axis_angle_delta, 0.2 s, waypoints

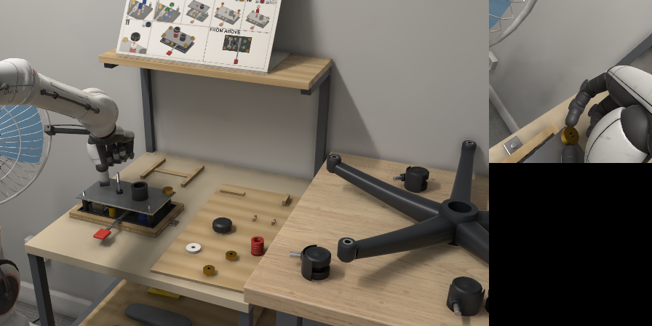R 604 144 59, 5 3 -100, 87 48 5, 15, tips 19 40 154, 31 89 157, 9 63 94, -14 60 83, -31 58 76. Base. Camera -494 -786 785, 81 39 -44, 43 -90 1

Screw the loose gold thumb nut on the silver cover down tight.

position: 0.0 0.0 0.0; gripper: 0.6; thumb: -1.2 0.6 0.0; index: 1.0 -0.6 0.0; middle: 0.0 0.0 0.2; ring: 0.0 0.0 0.2; little: 0.1 0.0 0.1
base: 0.0 0.0 0.0
